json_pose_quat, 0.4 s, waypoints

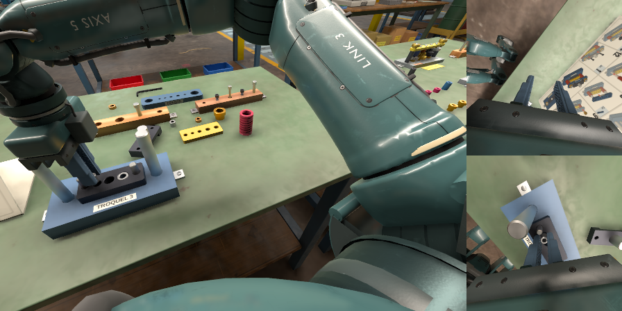R 430 47 71, 0 -1 -100, 94 -34 0, 13. L 389 360 189, 0 0 -100, 94 34 0, 40. Base. Head -32 43. Camera 100 -44 333, 62 -39 -68, -53 -85 0
{"right": {"position": [0.430, 0.047, 0.071], "rotation": [0.003, 0.819, 0.574, -0.002], "gripper": 0.013}, "left": {"position": [0.389, 0.360, 0.189], "rotation": [0.002, -0.572, -0.820, 0.001], "gripper": 0.040}, "base": [0.000, 0.000, 0.000], "head": [-0.558, 0.751]}

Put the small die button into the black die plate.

{"right": {"position": [0.430, 0.047, 0.061], "rotation": [0.003, 0.788, 0.616, -0.002], "gripper": 0.006}, "left": {"position": [0.389, 0.360, 0.188]}}
